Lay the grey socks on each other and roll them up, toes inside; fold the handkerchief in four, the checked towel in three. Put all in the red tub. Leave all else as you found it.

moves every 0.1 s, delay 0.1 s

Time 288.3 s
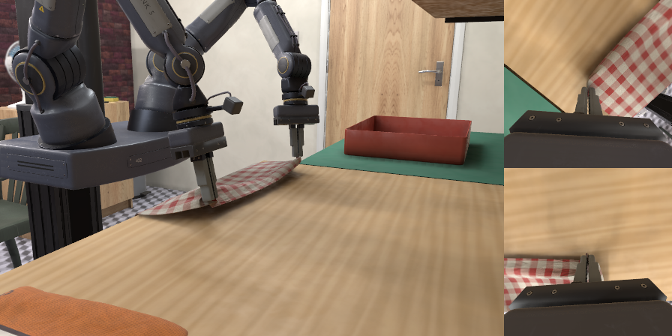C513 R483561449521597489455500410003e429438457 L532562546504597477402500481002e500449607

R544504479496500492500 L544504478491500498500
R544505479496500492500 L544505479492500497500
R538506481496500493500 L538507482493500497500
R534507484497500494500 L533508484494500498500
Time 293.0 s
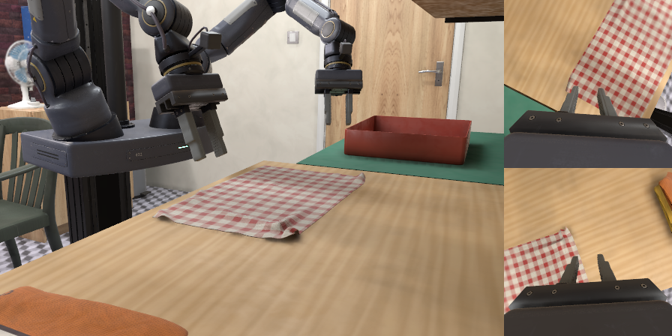C513 R480538430531590471431500427035e407440474 L551538527496591458400500510036e519451616

B485553419
B485552421
B485551422
B486548428
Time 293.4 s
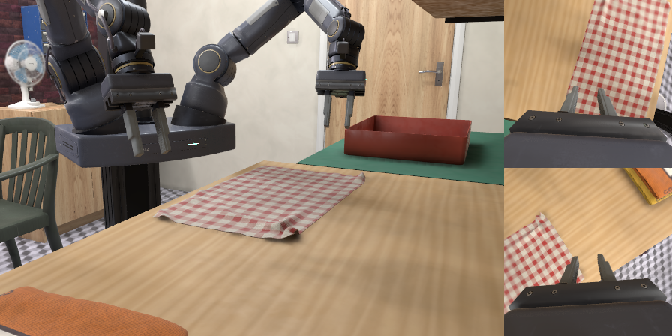C513 R456538438523590464416500445035e395440498 L548538516486591460405500532036e537451609

B487545433
B489539442
B490533449
B492526459
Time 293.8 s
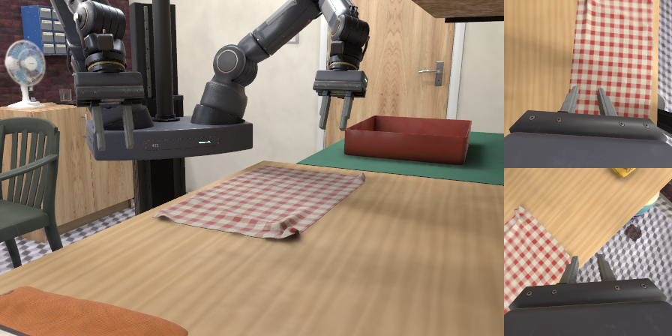C513 R439538448516590460408500462035e390440520 L544538508479591463413500549036e550451601

B494519471
B496510484
hold
hold
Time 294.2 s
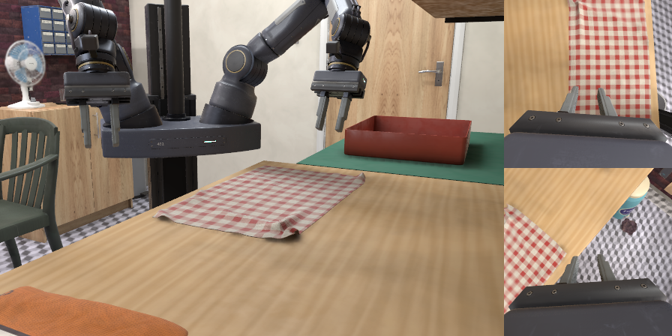C513 R433538453513590459405500469035e389440530 L541538505476591465417500556036e556451597

hold
hold
hold
R512505512502494503500 L496505490505488502500
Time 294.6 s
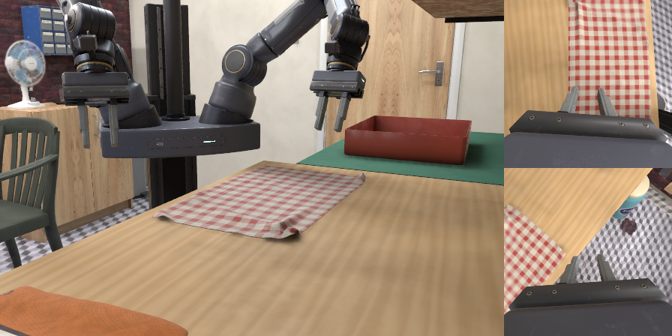C513 R433538453513590459405500469035e389440530 L541538505476591465417500556036e556451597

R524511522505488507500 L493511478511475505500
R530515526507486508500 L490514472514469505500
R530514527507486508503 L491513473513468505500
R530513528506485507500 L491512473512468504500
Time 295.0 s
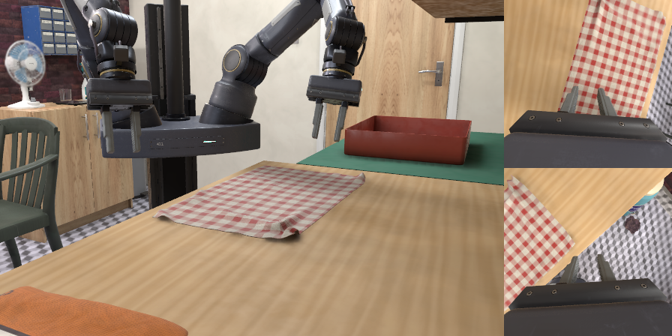C513 R442542461511594468411495454035e393441528 L538543496482594472404488524036e552452585

R530513527506485507500 L492512474512467503500
R529513526507485507500 L491512474511467502500
R530511526507485506500 L491511473510467501500
R529510527507485505500 L491510474510468501500
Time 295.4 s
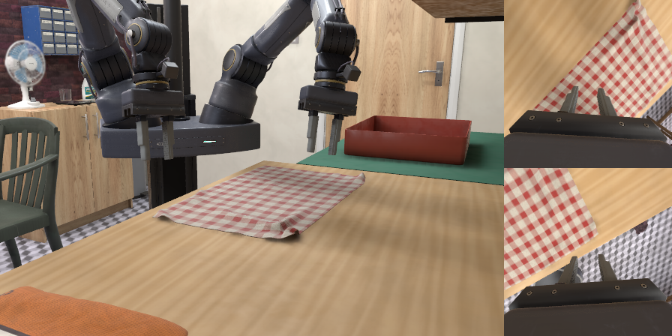C513 R455548472507598479424492435038e401444525 L535548485489598482404484475036e544455568

R530510527507485505500 L491509474510467500500
R530511527508485505500 L491511473509466499500e475526463
R529513526508485504500 L491513474508467498500
R529516527508485504500 L492517474508467498500
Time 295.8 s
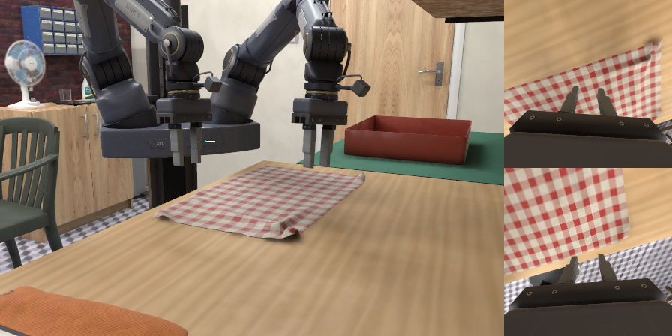C513 R468553482503600491441495419038e410449521 L531553473496600492427492432036e533463553

R527517525507486503500 L492517476507469498500
R517512516504491502500 L495511485504481498500
R506504507 L498503495501493499500
hold
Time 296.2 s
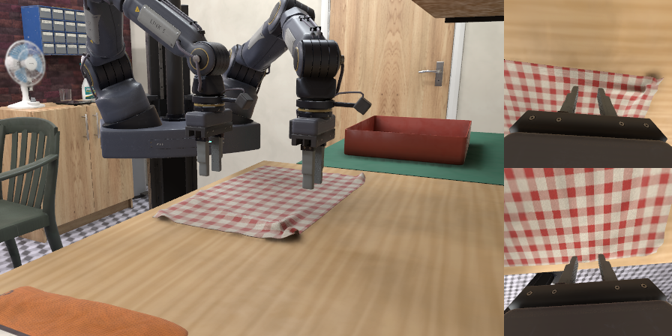C513 R478559490500600500455500411038e418456518 L528559465500600500455500411036e522477541

hold
hold
hold
R499500500
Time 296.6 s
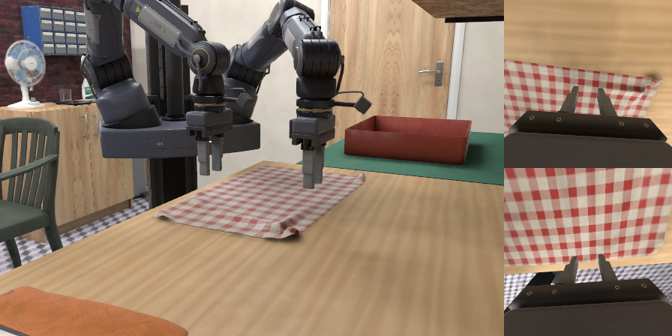C513 R478559490500600500455500411038e419456518 L528559465500600500455500411036e522478540

L499499501
R499499500
R499499500
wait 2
R498512496 L495512497
R497524493500501500500 L492525493
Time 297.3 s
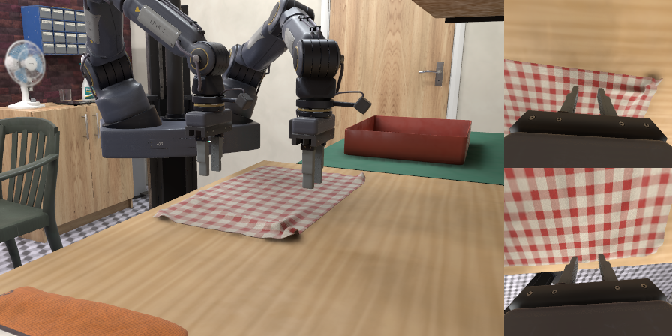C513 R477559490500600500455500411038e418456518 L528559465500600500455500411036e522478540

R497529493 L492529494500501500500
R499522498e503516490 L497521498
R499515501e501512493 L499514501
R499508501500500500487e502508496 L500509502500500500490
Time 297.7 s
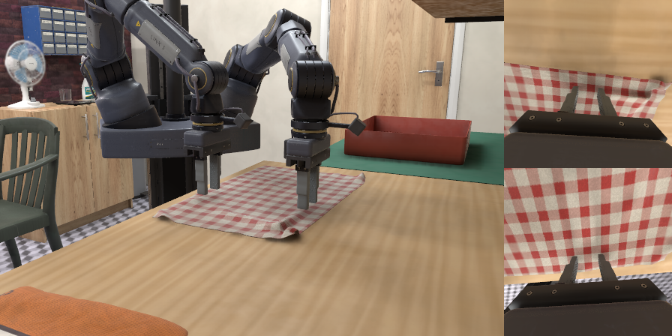C513 R477569488500600500454500411038e420462514 L526569463500600500455500411036e520485537

R500503501
R500502502500500500490 L500501502500500499490
R500502503 L500501502
L500501503500500500490
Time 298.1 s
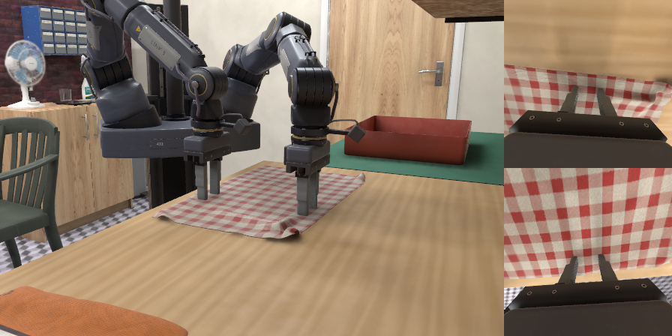C513 R477571488500600500454500411038e421464513 L526571463500600500455500411031e520487537

R500502502500500500490 L501501503500500500490
R500502503500500500490 L501501503500500500490
R500502503500500500490 L500501502500500500492
R500501502500500500490 L500501502500500500494
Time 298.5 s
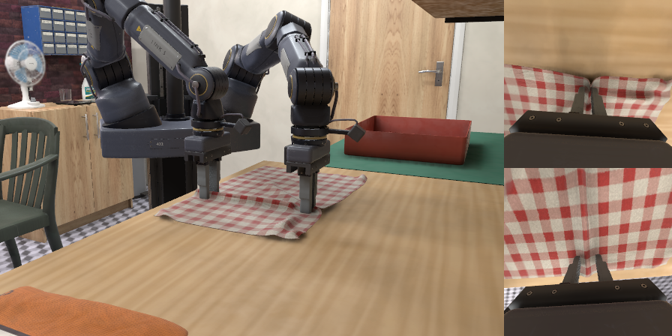C513 R477571488500600500454500411028e421463514 L526571463500600500454500411012e520486537

R500501502501500500490
R500501502500500500490 L500500502
R500499502500500500491 L500499502
R500497502500500500491 L500497502
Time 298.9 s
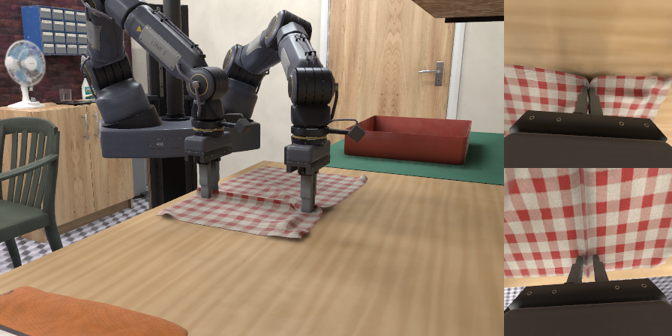C513 R477571488500600500454500411019e421463514 L526571463500600499454500411003e521485537

R500494502 L500493502500500500495
R499491502500500500495 L500490502
R499493502
R500497501500500500495
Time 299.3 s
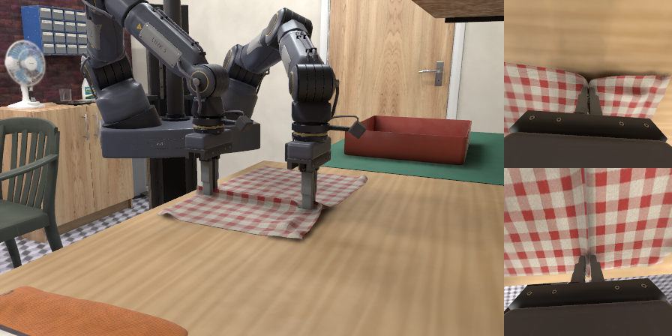C513 R477569489500600500454500411009e421462514 L527569464500600500454500411002e521484538

R500499500 L499499501
hold
hold
hold
R505482511496500501500 L505482511497500502500
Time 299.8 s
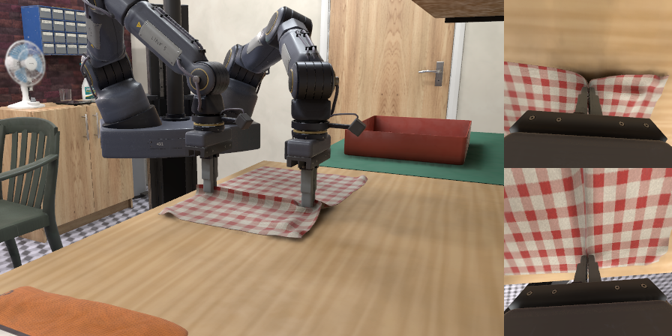C513 R477568489500600500454500411002e420462514 L526568464500600500454500411002e521483538

R510465521493500503500 L510464522494500504500
R514455529491500504500 L514454529491500505500
R514459530491500505500 L514458530491500505500
R515464531490500506500 L515463532490500505500
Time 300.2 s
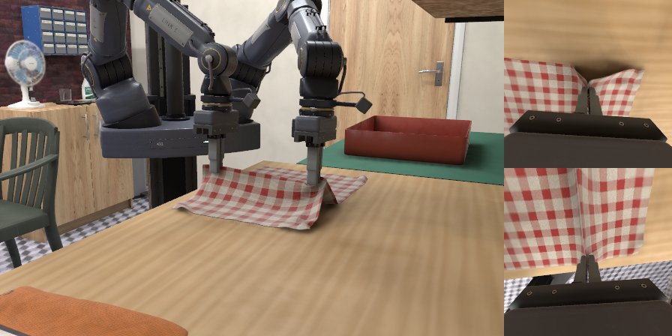C513 R481557496496600492454491411002e423452522 L530557471496600492455491411002e528468548

R516468534489500506500 L516467534489500505500
R518470538488500506500 L518471538488500506500e527469554
R518476539488500506500 L518476539489500507500e526477554
R519486540488500506500 L520486541489500506500
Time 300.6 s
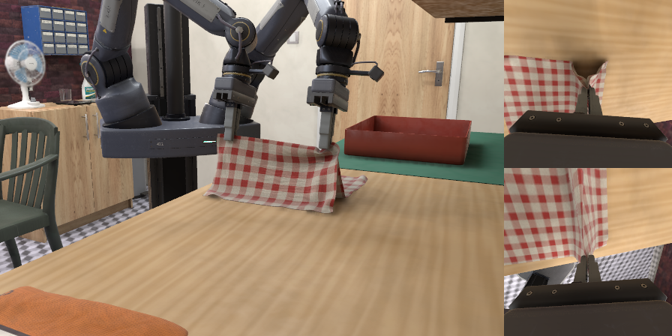C513 R488543509488597477456474414002e431443537 L537543484488597477456474414002e539451568

R520497542489500506500 L520496542489500506500
R521508542491500505500 L520508543490500505500
R520516541493500504500 L520516541492500504500
R518525540495500502500 L519524540
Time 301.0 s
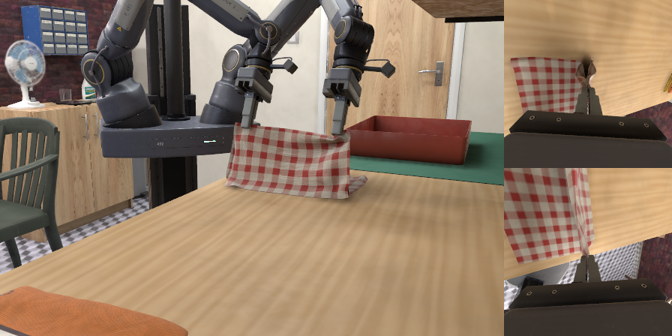C513 R497541526480590462459457420002e445443550 L546541502480590462459457419002e548445589

R517530538498500501500e531522517 L518529538498500501500
R516532536 L516532536
R516532535 L516532535
R515529532 L515529531
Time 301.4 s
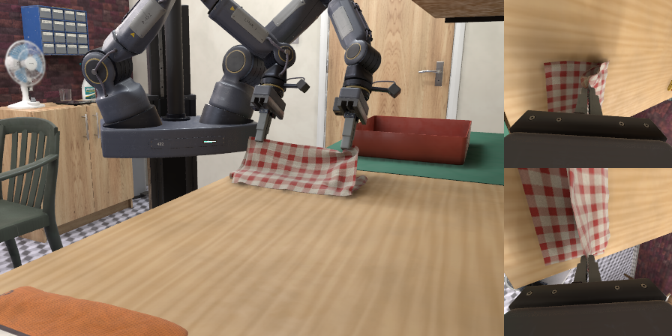C513 R505553542477588458460453422002e458451559 L555553517478588458460453422002e555449600

R512525527 L512525526
R510524524 L510523524
R509522522500499500520 L509521522501500500520
L506512514
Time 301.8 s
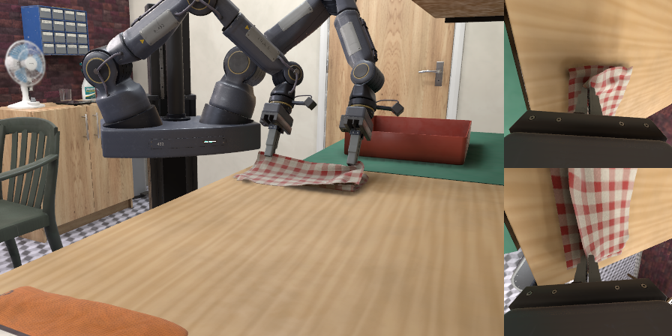C513 R511564554477588459460453422002e467460565 L561564529478588458460453422002e561454605

R501500503500500499500 L501501503
R498496498 L498496498
hold
hold
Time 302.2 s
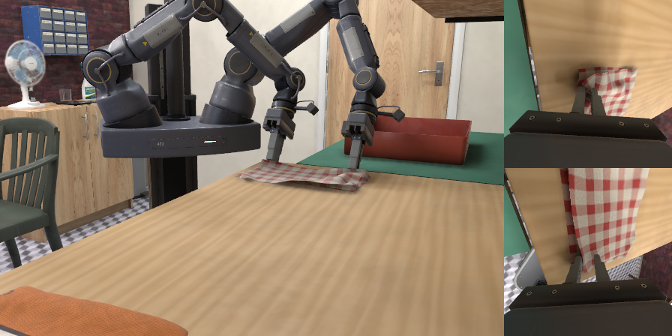C513 R513567557478588458460453421022e469462567 L562567532478588459460453421017e562456606

hold
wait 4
L498499500
hold
hold
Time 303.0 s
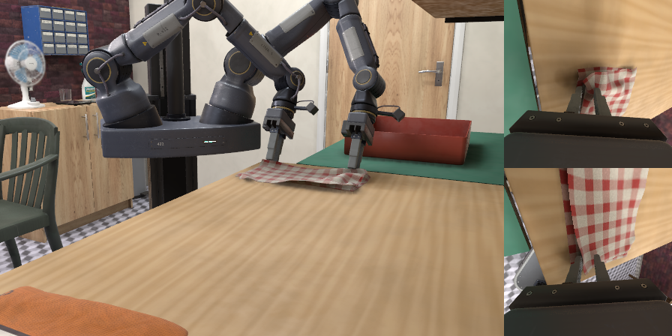C513 R513567557478588458460453421022e469462567 L562567531478588459460453421022e562456606

hold
R503486507500501499500 L502486508500501499500
R505475512501505497503 L505475514500505497503
R500477503501515491500 L503477507501515492500
R492490487502526486520 L497489494503526487520
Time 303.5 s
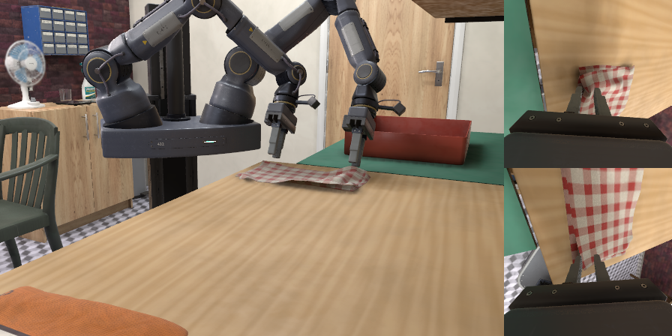C513 R514562559479589459457454422022e468460568 L563562534478589459457454422022e559452609

R488497481503531483500 L494496484504532484500e498500480
R489498486504532483520 L493498483504533485537
R490499491505533484500e484487483 L493498485504533486500
R491499492505534486508 L492499485504533487515
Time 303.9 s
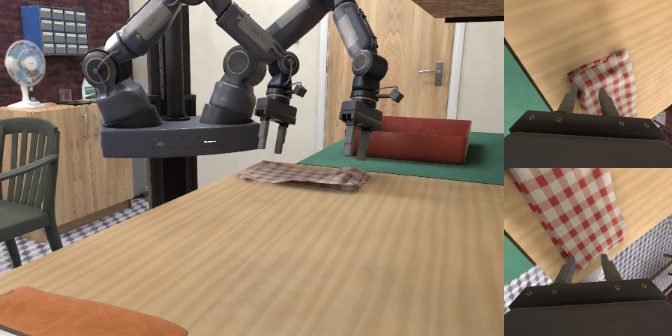C513 R511559553485594470421471447056e461452563 L562559530482594472421469447049e558451603

R490499489506535486500 L492499484505535488500
R490499488506534487500 L492499484506534490500
R489499486507535488500 L492498483506535491500
R489499486508534490500 L493498484507535491500
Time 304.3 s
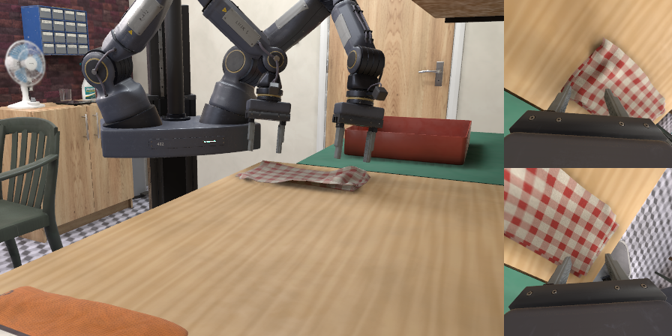C513 R507559549493598484401492491064e454447557 L559559523488598486401487490064e557453593

R489499485509534491500 L493498484507535493500
R490498486508533492500 L493498484507533494500
R494498491505521495500 L495499490505521496500
R497499498
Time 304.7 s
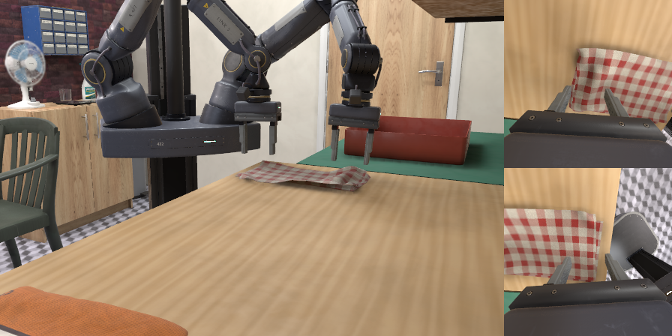C513 R503559543502600497408503539064e447444551 L556559516495600500408495539064e556458582

L499499502500501500500
hold
L499499500
hold
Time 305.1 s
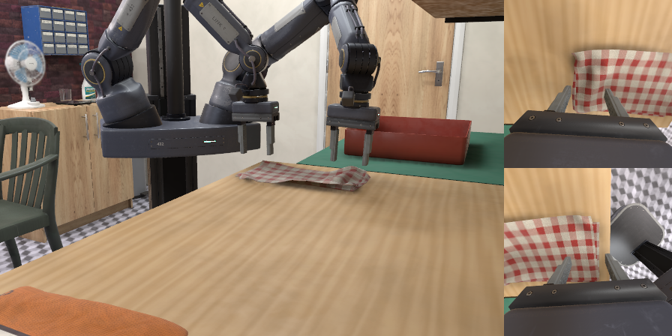C513 R503559542503600498411504545064e446444550 L556559515496600502411496545064e555458581

R500502501500500500500 L499501501
R504514505500502500500 L501513502500502500500
R508525509500504500500 L504525503500503500500
R506527507e518518499 L504527502
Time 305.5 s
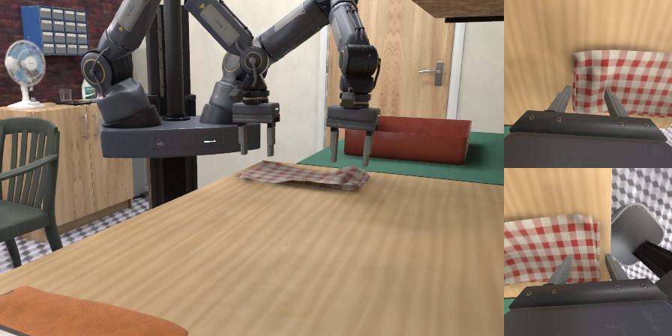C513 R503561543503600498411504546064e448445550 L556561515496600502411496546064e556460580

R502521503 L501521501500501500500
R499514501 L498514500
R499510501500500499484 L498509501500500499484
L498504501
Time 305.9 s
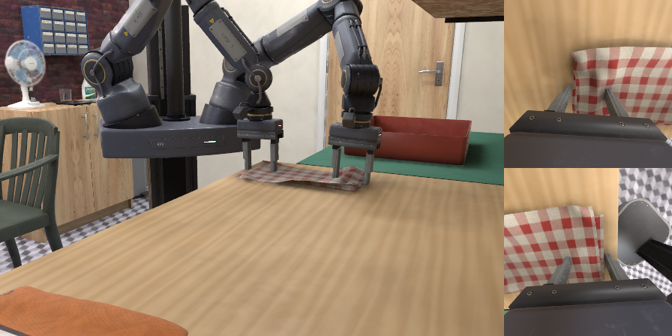C513 R505570544503600498412503548064e454451550 L557570516496600502412495548064e558465578

R500503500500500500490 L497503502500500500490
R503503498500500499490 L496502503500500501490e504504502
R503503498500500500490 L493502504500500501490
R504503497499500499490 L493502504501500501490
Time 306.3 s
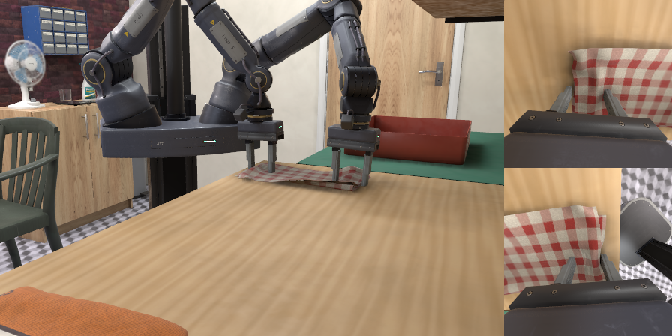C513 R506571544504600498412504548049e454452550 L557571516497600502412496548053e558465578

R505503496499500499490 L493502504501500501490
R506503496499500498490 L492503504501500502490
R507503495499500497490 L489502506502500504490
R508503495498500496490 L491502505502500503490
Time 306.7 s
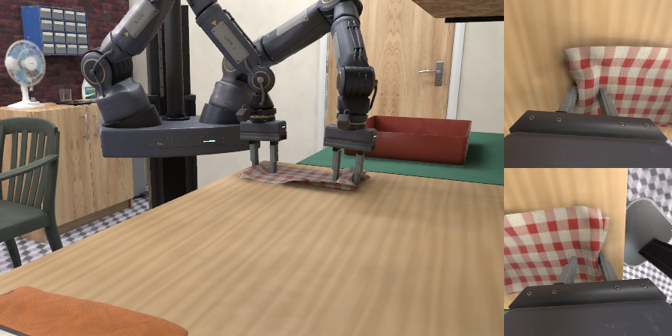C513 R508571543504600497412505548042e455452550 L555571517495600502412495548038e558465578

R506503496498500497490 L494503504501500502490
R505503497498500497490 L495503503501500502490
R502503498499500498490 L495502503501500502490
R502501498499500497490 L494500503501500502490
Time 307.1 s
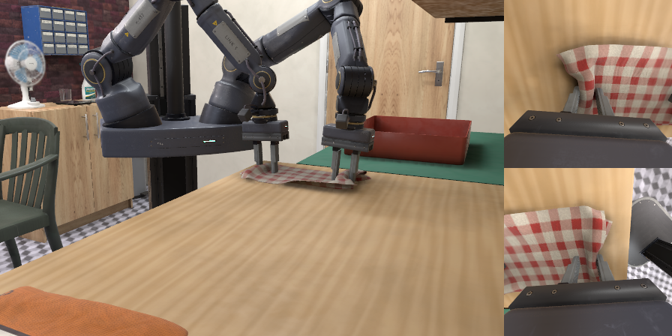C513 R510571542506600496413507548034e455453550 L553571518494600503412493548030e559465578

R502498498499500497490 L494497503501500502490
R500493499499500498490 L496492502501500502490
R498489501499500500490 L499488501500500501490
R498491502500500500476 L500491501500500500490
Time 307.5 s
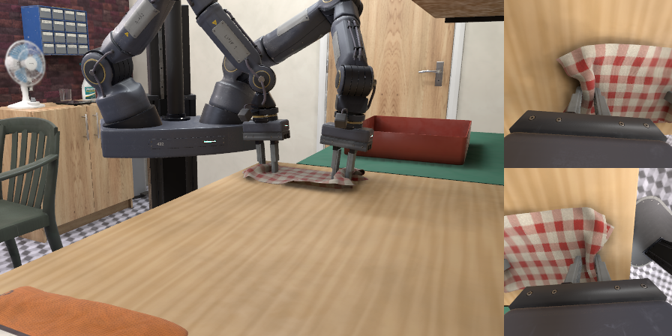C513 R511570541508600496413509548024e455452550 L552570518492600504413491548021e558464579

R499495501500500500500 L499495501500500500493
L499499500500500500494
hold
hold
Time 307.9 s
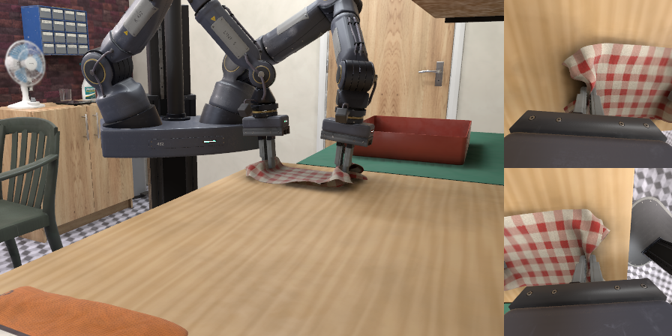C513 R510567541508600496413509548006e454451551 L552567518491600504413490548006e558463580

hold
L499499501500500500490
R499499501 L499498501
R498486501501500502500 L499486500499500497500
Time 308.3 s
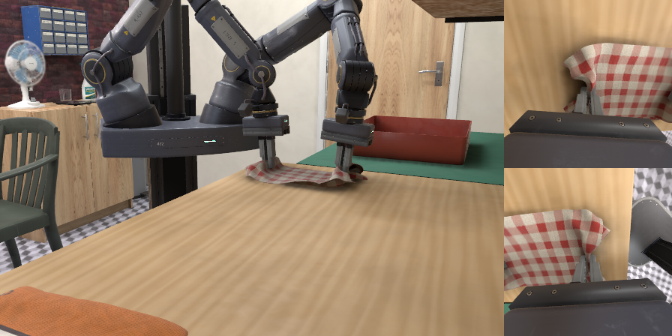C513 R510567541508600496413509548006e454450551 L552568519491600504413490548005e558463580

R497469500503499505500 L499469500497499494500
R491458495503496505500 L494458500497497493500
R483459489502493505500 L488458500498493495500
R475466482501489503500 L482465500499489497500
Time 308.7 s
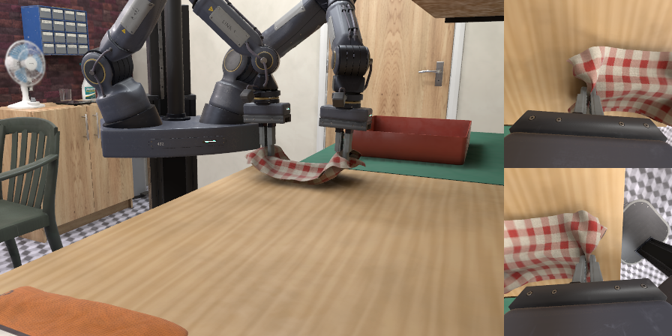C513 R509557541503600499411503546006e449446550 L552557518498600501411498546005e554455583

R470472476501485501500 L478472500499485499500
R466475473500483500500 L475475500500483500500
R464476472500483501500 L473475500500483500500
R465477472500483501500 L471476500500483500500
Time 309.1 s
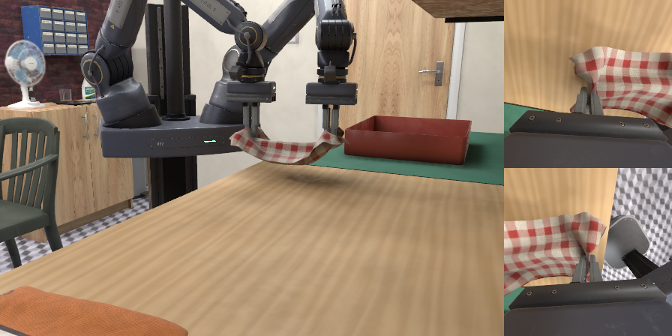C513 R497545532501600500404501528006e435439545 L544545518500600500404500528005e547446586

R466479471500482500500 L469479500500482500500
R466482469500481500500 L467483501500481500500
R466484468500480500500 L465484501500481500500e488492499
R465487467500480500500 L462486500500480500500
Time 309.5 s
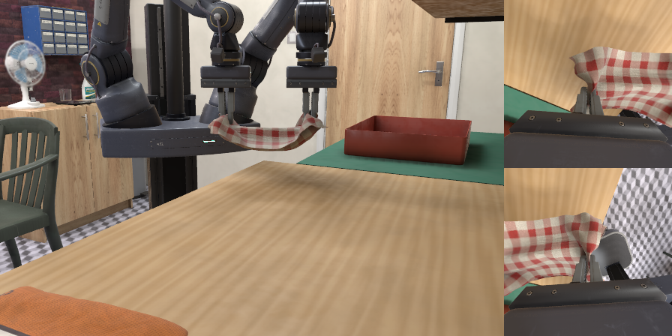C513 R483536519501600500400501503006e420435540 L531536518500600500400500503005e541440587

R466488467499480500500 L461488500500479500500
R465491465499478500500 L457491500500478500500
R467495465500477500500e475506486 L455495500500478501500
R467498464500477500500 L453498499500477501500
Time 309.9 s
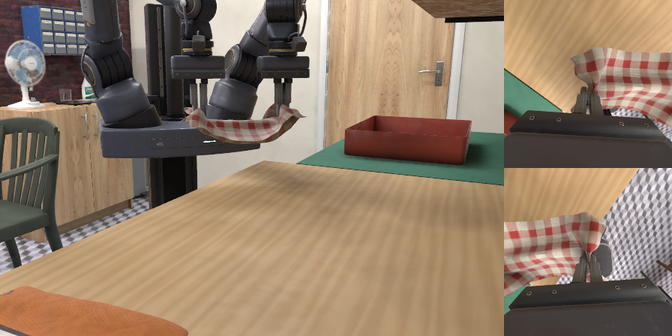C513 R468531505501600500404501473006e407435537 L515531518501600500404501473005e534437586

R467499463500477500500 L452499499500477500500
R476500474499483500500 L464499500500483500500
R490500489 L484500501
L498500501
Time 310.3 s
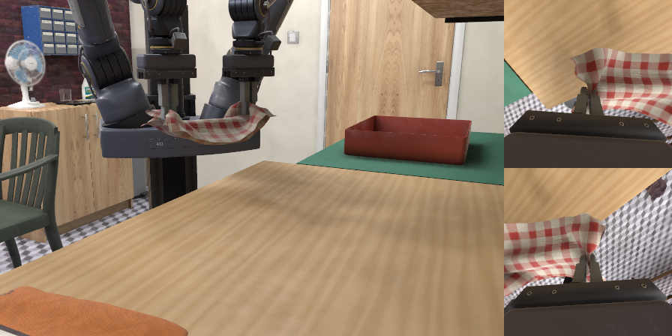C513 R456531491501600501416501446006e398438532 L496531518501600500416501446005e527435580

hold
hold
hold
L500499501
